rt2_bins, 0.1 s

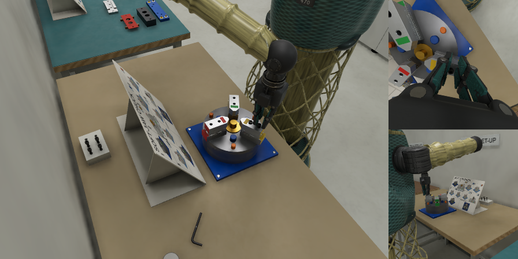R 569 71 170, 0 0 -100, -2 100 0, 17. Base. Camera 1197 246 832, -53 -37 -76, -58 81 1

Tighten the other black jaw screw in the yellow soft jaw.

0 128 128 128 128 128 128 217 128 128 128
